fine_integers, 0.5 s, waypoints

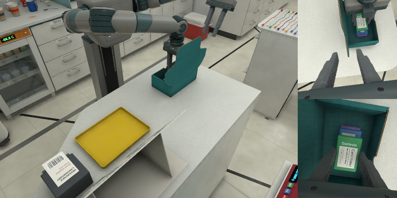R 590 31 67, 0 -1 -100, -100 -7 0, 54. L 653 200 257, 3 -42 -91, -100 -8 0, 43. Base. Camera 1212 -675 718, -57 48 -67, 66 75 -2
58999,3102,6669,22914,-21397,14,5388,65298,20027,25710,20607,-19071,4547,4349,0,0,0

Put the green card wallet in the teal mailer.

58951,3178,5399,22952,-21426,33,4415,65210,20087,25822,20561,-19183,4675,4349,5,-3,0
